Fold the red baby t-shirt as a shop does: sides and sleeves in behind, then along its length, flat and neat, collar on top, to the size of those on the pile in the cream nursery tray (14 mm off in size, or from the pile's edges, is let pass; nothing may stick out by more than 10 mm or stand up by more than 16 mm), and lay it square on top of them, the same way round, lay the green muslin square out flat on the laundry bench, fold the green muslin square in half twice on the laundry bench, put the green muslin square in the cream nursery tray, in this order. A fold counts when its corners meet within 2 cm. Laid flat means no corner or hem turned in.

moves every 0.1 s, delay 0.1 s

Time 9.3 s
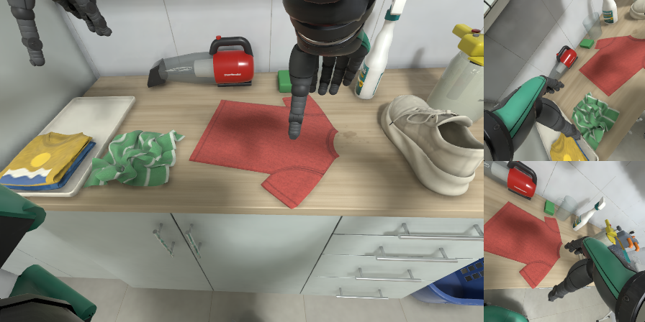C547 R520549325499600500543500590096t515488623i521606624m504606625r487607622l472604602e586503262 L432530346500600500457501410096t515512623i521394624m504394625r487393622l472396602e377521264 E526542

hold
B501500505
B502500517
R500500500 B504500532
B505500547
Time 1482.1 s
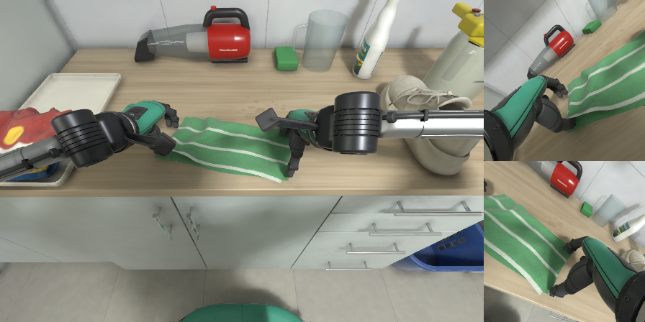C552 R524594332488599506503495600088t515495624i524599626m506598625r490541566l479539560e610531279 L456597344505596529484529406056t515489624i524418625m507418626r490460566l478461560e380555257 E500546

R495499501502505500500
R495499501502505500500
R495499501502505500500 L500502500
R496499501503505500500
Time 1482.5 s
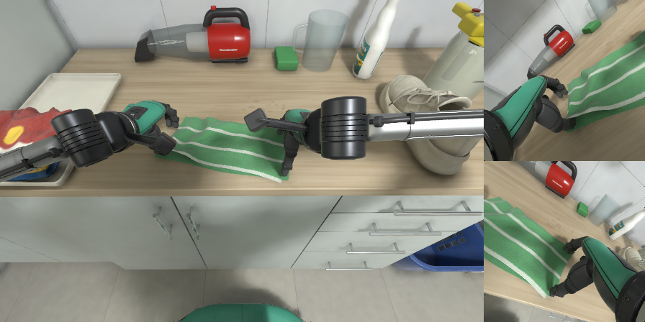C552 R522594333489599509509492599088t515495624i524599626m506598625r490541566l479539560e607531283 L456596344505596528484529406055t515488624i524418625m507418626r490460566l478461560e380555257 E500546

R496499500503505499500
R497500500502505499500 Lt500501500
R498500500502505500500
R499501500502504500500
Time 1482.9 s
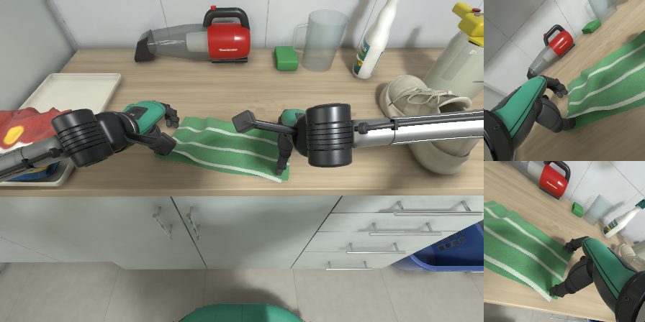C552 R520594333490599514517488598088t515495624i524599626m506598625r490541566l479539560e604531286 L456597344505596528484529406055t515488624i524418625m507418626r490460566l478461560e380555257 E500546

R500502500
R500503500 Lt500502500
R500504500
R500505500
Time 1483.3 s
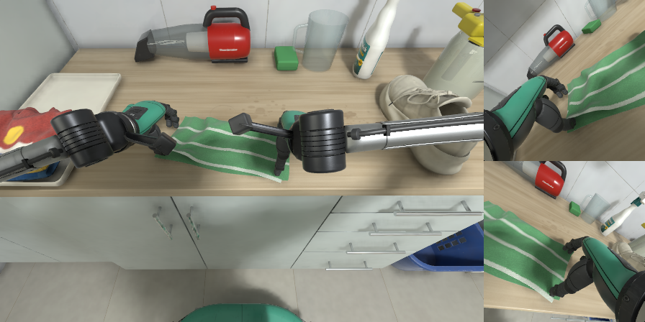C552 R520594333491598516520486597088t515495624i524599626m506598625r490541566l479539560e602532287 L456597344505596528484529406055t515488624i524418625m507418626r490460566l478461560e380555257 E500546

R500505500
R500504500 Lt501502500
R500504500
R500503500
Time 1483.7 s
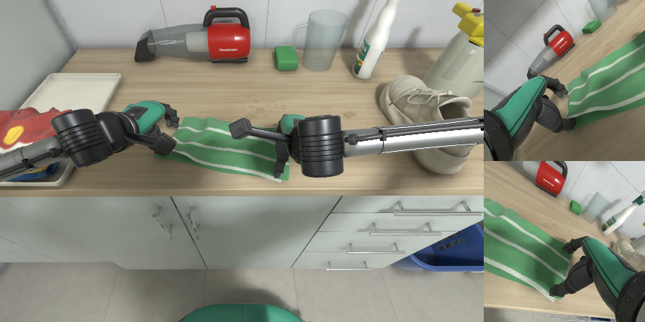C552 R520596333491598516520486597088t515495624i524599626m506598625r490541566l479539560e602533287 L456597344505596528484529406055t515488624i524418625m507418626r490460566l478461560e380555257 E500546

hold
hold
R501501500 L500502500t501502501
R502501500
R503501500
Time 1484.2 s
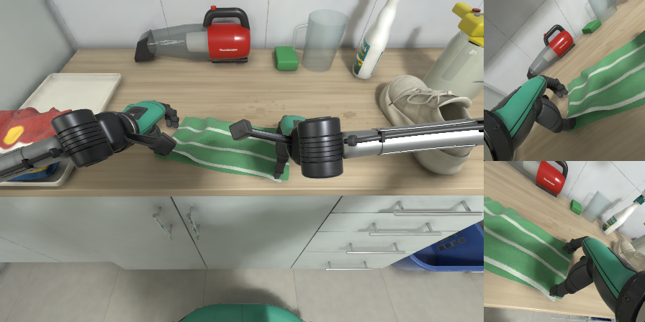C552 R520597333491598516520486597088t515496624i524599626m506598625r490541566l479539560e602534287 L456597344505596528484529406055t515488624i524418625m507418626r490460566l478461560e380555257 E500546

R503501500
R503501500
R504501500
R504501500t498500500 Lt500503500
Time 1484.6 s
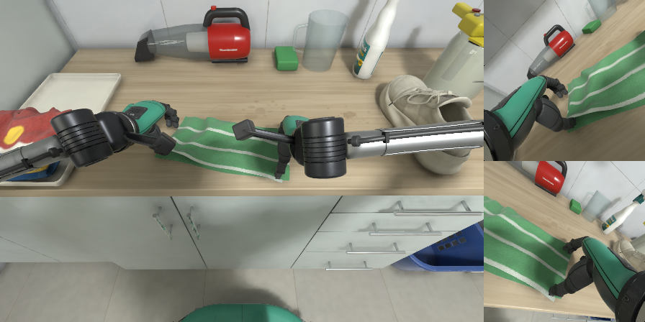C552 R521597333490598516520486597088t517495625i524599626m506598625r490541566l479539560e603534286 L456596344505596528484529406055t515488625i524418625m507418626r490460566l478461560e380555257 E500546

R504501500t497500500
R505501500
R505501501t496500500
R504501501
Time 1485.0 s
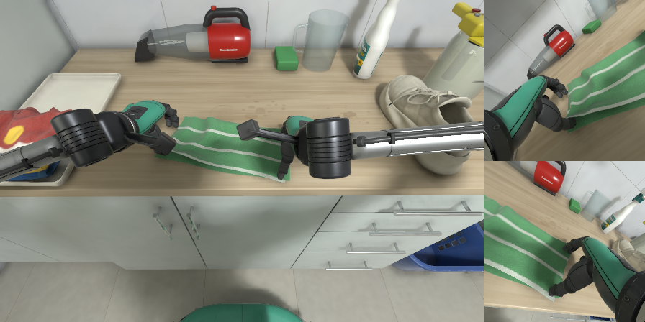C552 R523597333490598516521486597088t517495625i524599626m506598625r490541566l479539560e605534285 L456596344505596528484529406055t515488625i524418625m507418626r490460566l478461560e380555257 E500546

R504501500t496500499 Lt500503499
R504501500t496501499
R504501500t495501499
R504501500t496501500 Lt500503500
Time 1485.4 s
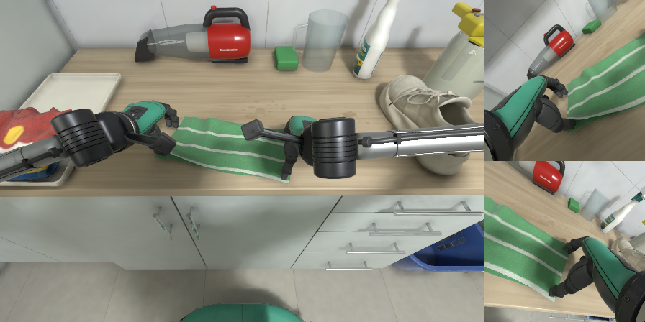C552 R525597333490598516520486597089t515495624i524599626m506598625r490541566l479539560e606534284 L456597344505596528484529406055t515488624i524418625m507418626r490460566l478461560e380555257 E500546

R503501500
R502501500
R502501500t498501500
L500502500t500503501
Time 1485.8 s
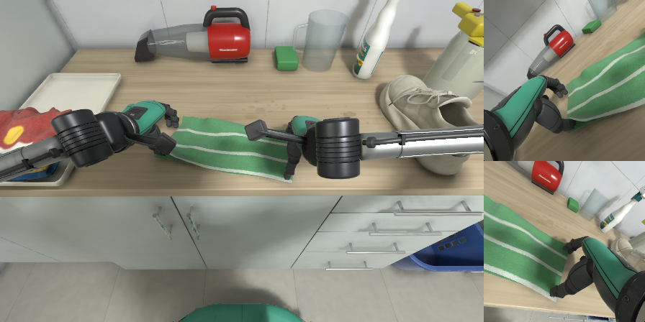C552 R526597333490598516520486597088t514495624i524599626m506598625r490541566l479539560e607534283 L456597344505596529484529406055t515489624i524418625m507418626r490460566l478461560e380555257 E500546

hold
hold
Rt498501501 L500501500
L500500500t500504500
Rt499501501 L500499500
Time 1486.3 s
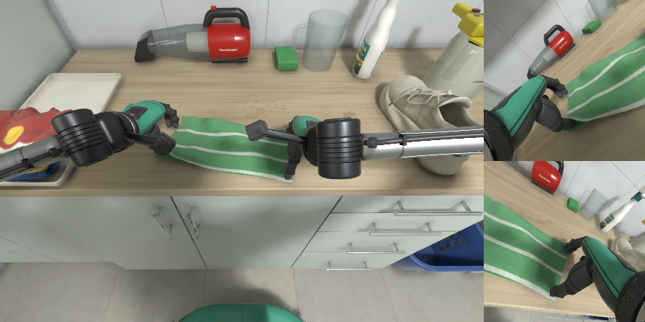C552 R526597333490598516520486597088t514495624i524599626m506598625r490541566l479539560e607534283 L456596344505596528484529406055t515488625i524418625m507418626r490460566l478461560e380555257 E500546

R501501500t499501500 L499499499
L498498498
L498498497t499500500
L496499496t500498500
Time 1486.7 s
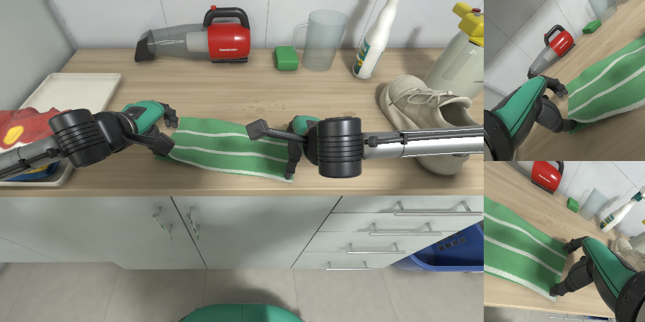C552 R526597333490598516520486597088t514495625i524599626m506598625r490541566l479539560e607534282 L455596344505596528484529406059t515492625i524418625m507418626r490460566l478461560e379554256 E500546

L495499495t500497500
L495499494
Rt499501500 L494499494
Rt500501499 L494499495
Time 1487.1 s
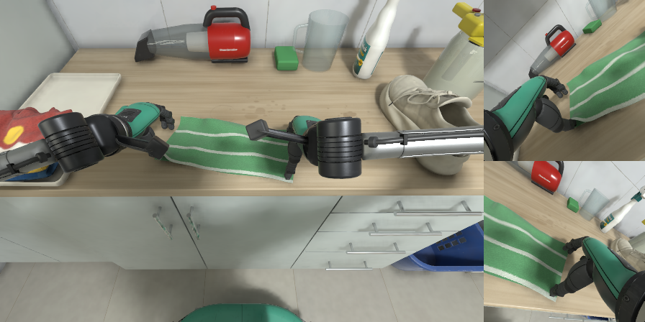C552 R526597333491598516520486597088t514495625i524599626m506598625r490541566l479539560e607534282 L454596341505596529484529406056t515489625i524418625m507418626r490460566l478461560e378552254 E500546

L495499495
L496499494
L496499494
L496499496
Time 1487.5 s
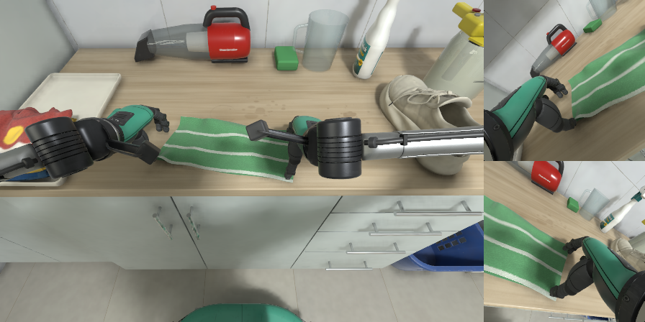C553 R526597333491598516520486597088t515495624i524599626m506598625r490541566l479539560e607534282 L451595339505596529484529406056t515489625i524418625m507418626r490460566l478461560e376549251 E500546

Rt500501501 L497499496
L497498497
L498497498
L498497498
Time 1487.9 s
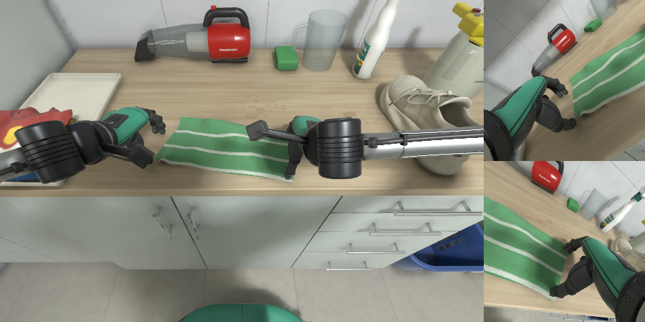C552 R526597333491598516520486597088t515495624i524599626m506598625r490541566l479539560e607534282 L450595337505596529484529406056t515489625i524418625m507418626r490460566l478461560e375547249 E500546

L498497499
hold
hold
hold
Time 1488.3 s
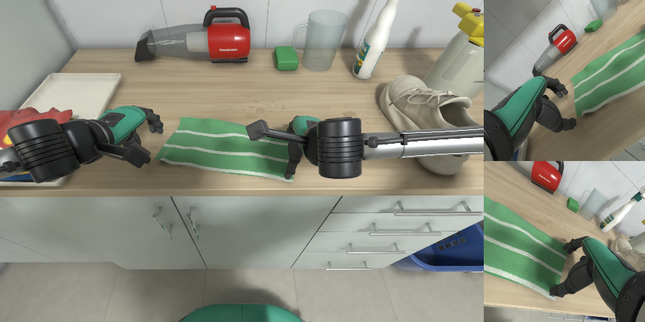C552 R526597333491598516520486597088t515496624i524599626m506598625r490541566l479539560e607534282 L449594337505596529484529406056t515489625i524418625m507418626r490460566l478461560e374546248 E500546

R500499500 L501498501500504500500
R500497500t500500501e499495501 L501495502499507501500i500499500m500499500
R500496500 L501493503499508501500
R500495500t500499500 L501493504499509501500t500501500
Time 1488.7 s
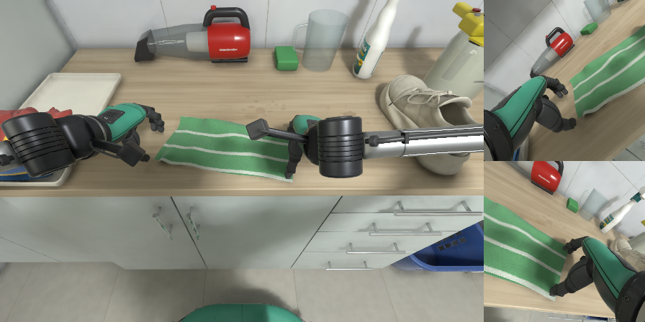C553 R526596333491598516520486597088t515495625i524599626m506598625r490541566l479539560e607533282 L449592337506596528477528407056t515489625i524418625m507418626r490460566l478461560e374545248 E500546

R500494500500499500500t500500499 L502493505498510501500i500499500
R500494500500498500500t500499499i500499500 L502493505498510501500m500499500
R500494502499493499500t500501500m500498500 L503494506498511501500
R500493504499487498500t500508501i499495500m500494500r500500498l500500498 L503494506498512501500t500501500i500499500
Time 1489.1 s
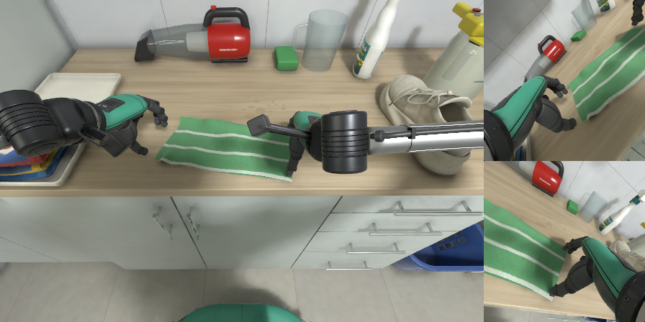C553 R526594333491598516517486597088t515495624i524598626m506598625r490541566l479539560e608532282 L450589339508597524463525410058t515490625i524417625m507417625r490460566l478461560e374544248 E500546

R500491506499484498500t500503500i499500500m500499500r500499500l500500499 L504493507498513501500
R500491507499484499500t500507500i500498500m500497500r500500499l500500499 L504494508498513501500t500501500i500499500m500499500
R499491510498483499500t500497499i500501500m500502500r500500501l500500501 L504495509498514502500
R499491512498483498500 L505495509498514502500
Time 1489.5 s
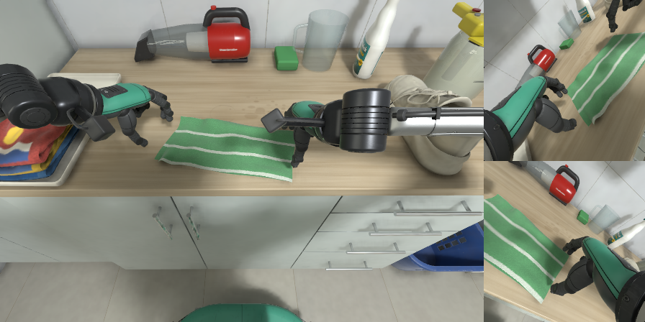C552 R526591335490599511494488599079t515501625i523596626m506595625r490540565l479539559e612529278 L452587342510598519446521419059t515490625i524416625m507416625r490460566l478461560e375544252 E500546

R499493511499486499500 L504496508498511501500
R499494508500489499500 L503498506498509501500t500501500i500499500m500499500
R500495507500491499500e500493499 L503498505499508501500
R499496507499491499500 L503498505499507501500i500499500
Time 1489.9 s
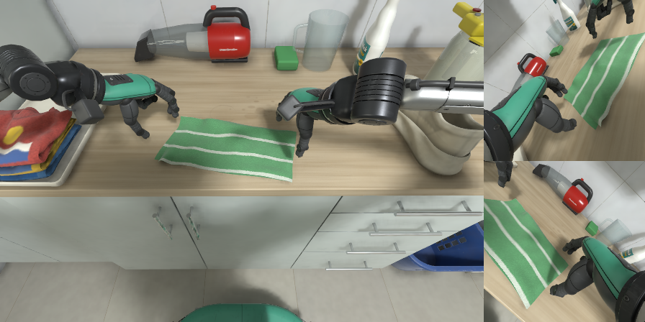C553 R525588340491599508473490596083t515498624i523596626m506596625r490540566l478539560e613527276 L454586345511598514433518428060t515491625i524415625m507415625r490460566l478461560e377546257 E500546

R499497507499491499500 L504499505499507501500t500501500
R499498507499491499500t500501500i500499500m500499500 L503500506498508501500
R499497507499490500500 L503499507498508501500
R498497508500490500500 L504499507499508501500t500501500i500499500m500499500
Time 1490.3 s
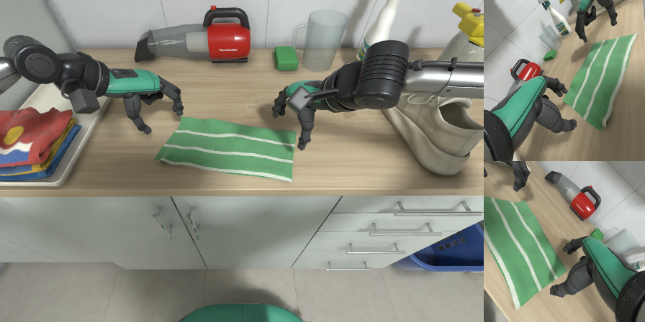C552 R525587343492600505460492591083t515498624i523596626m506596625r490540566l478539560e612525276 L455585348511599510424515436062t515492625i524415625m507415625r490460566l478461560e380548262 E500546

R497499510500487499500t500504501m500498500 L506500509499511501500
R496500512499484498500t500502500i500499500 L509500512499514502500
R494502515500482498500t500504500 L513501516499515503500e519504527
R492503517500482498500t500510500i500496500m500496500r500500498l501500498 L517503518499515503500t500501500
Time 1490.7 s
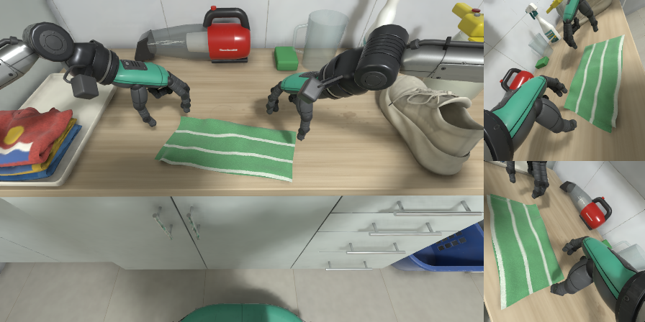C552 R523586347493600502441494581078t515501625i523595626m506594625r490540566l478539560e611524278 L459585352510599507414512451063t515492625i524414625m507414625r490460566l478461560e385551269 E500546

R491504518500482498500t500500499i500498500m500499500r500499500l501500500 L520504519499516503500
R491503518501482498500t500506500i500497500m500495500r500500499l500500499 L521505520499516503500
R490504517501483498500t500495500i500499500m500500501r500500501l500500501 L520506520500515503500
R490505515500483499500t500498500m500499500 L519506518500515503500i500499500m500499500
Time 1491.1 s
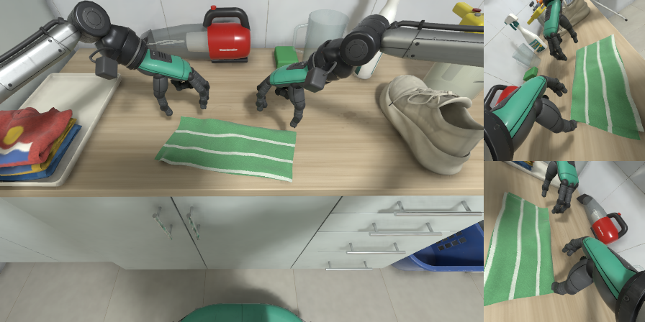C553 R519588355496600501422496562070t515506624i523592626m506590625r490540565l479539559e604526285 L467587361507600503404508473064t515493625i524414625m507414625r490460566l478461560e397553283 E500546

R491505513500483499500 L517506516500515503500
R493505511501483498500i500499500m500499500e483508513 L515506513500514503500
R494506508501483498500t500504500m500498500e484507511 L511506509500514503500
R496505505501485499500t500509501i500497500m500496500r500500498l500500498 L507506506500513502500
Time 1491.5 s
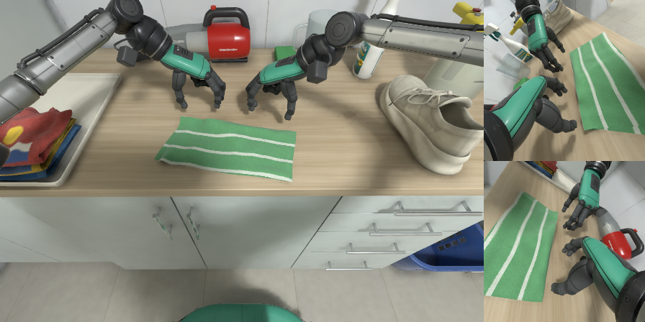C553 R516590361498600500408498540072t515503624i523591626m506590625r490540566l479539559e597530291 L474590367503600501400503495065t515493625i524413625m507413625r490460566l478461560e412552293 E500546

R498505502500490499500t500500501i501499500m500500499r500501500l501500500 L504506503500508502500
R499506500t500497500m500501500r500500501l500500501 L502506501500504501500
R500505500501499500500r500500501l500500501 L500506500
R501505500 L499506499
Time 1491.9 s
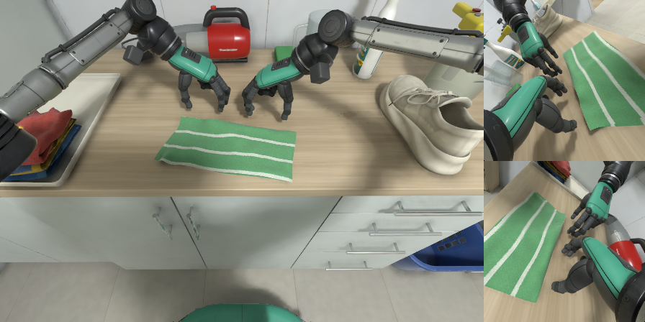C553 R515593361499600500404499528069t515505625i524589626m506589625r490540566l479539560e592533294 L475593368502600500400502507065t515493625i524413625m507413625r490460566l478461560e419551297 E500546

R500506500500500500500 L499506499
R500507499 L500506500
R500506499 L500505500
R500505500 L501505500
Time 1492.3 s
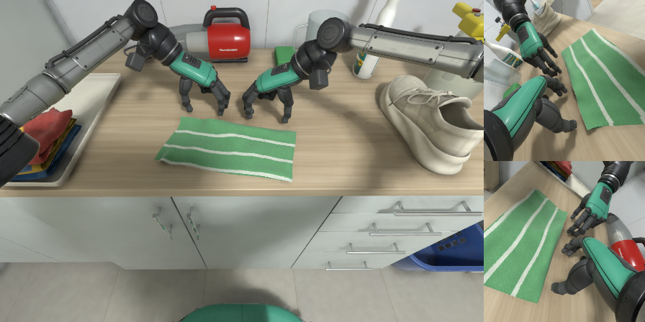C553 R515596361499600500404499528071t515504625i524589626m506590625r490540566l478539559e592535294 L475596368502600500400502506065t515493625i524413625m507413625r490460566l478461560e420552297 E500546

R500505500 L500505500
R500504500 L500504500
L500502499
hold
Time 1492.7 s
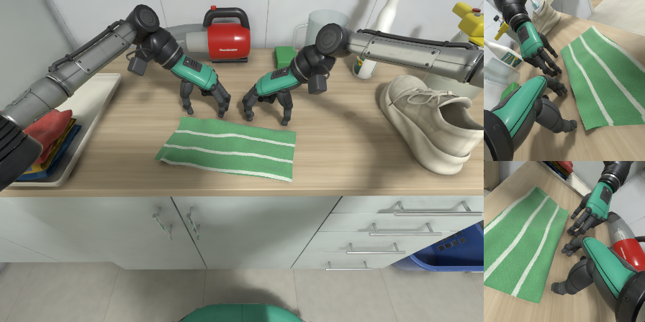C553 R515598362499600500404499528071t515504625i524589626m506590625r490540566l478539559e592536294 L475598368502600500400502506065t515493625i524413625m507413625r490460566l478461560e420553297 E500546

R500500499
hold
hold
hold
R500501499 L500501499500500501500
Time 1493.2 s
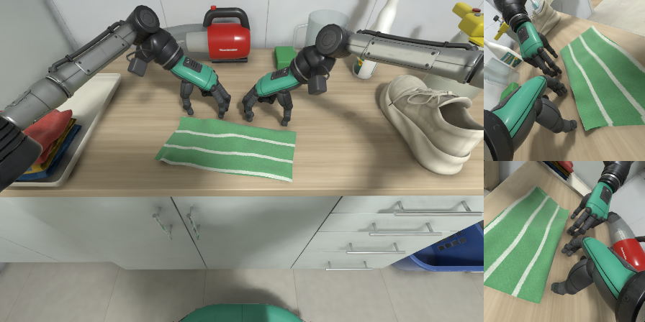C552 R515598362499600500404499528071t515504625i524589626m506590625r490540566l478539559e592536294 L475598368502600500400502506065t515493625i524413625m507413625r490460566l478461560e420553297 E500546

R500503498 L500502499500499503500
R500503498 L500501498
R500502497 L500501498500499502500
R499502496 L499501497
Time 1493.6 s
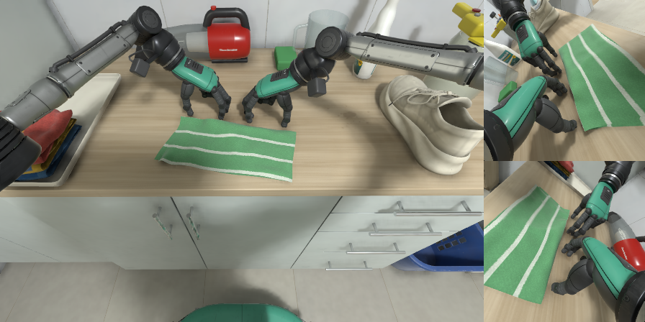C552 R515598361499600501404499528071t514504624i524589626m506590625r490540566l478539559e592536294 L475599368499600500400499505065t515493625i524413625m507413625r490460566l478461560e419553297 E500546

R499502496 L499501497
R500502496 L499501497500499500500
R500502496t502501500 L500501496
R499502495 L499501496
